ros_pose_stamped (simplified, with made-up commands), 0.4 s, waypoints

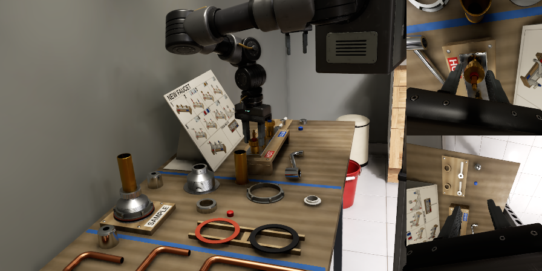R 400 -329 317, 0 0 -100, -82 -57 0, 50. L 372 88 98, 1 0 -100, 99 -13 1, 45. Base. Camera -238 1139 553, 58 -75 -33, -81 -58 -10
right_pose: {position: {x: 0.3996, y: -0.3295, z: 0.3169}, orientation: {x: -0.886, y: 0.464, z: 0.001, w: 0.000}}
right_gripper: {position: 0.0503}
left_pose: {position: {x: 0.3717, y: 0.0881, z: 0.0979}, orientation: {x: 0.751, y: 0.661, z: 0.002, w: 0.003}}
left_gripper: {position: 0.0453}
base: {forward: 0.0000, left: 0.0000, turn_left: 0.000}

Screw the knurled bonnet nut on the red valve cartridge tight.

right_pose: {position: {x: 0.3995, y: -0.3295, z: 0.3170}, orientation: {x: -0.886, y: 0.464, z: 0.000, w: 0.000}}
left_pose: {position: {x: 0.3716, y: 0.0882, z: 0.0976}, orientation: {x: 0.381, y: 0.925, z: 0.000, w: 0.000}}
left_gripper: {position: 0.0053}
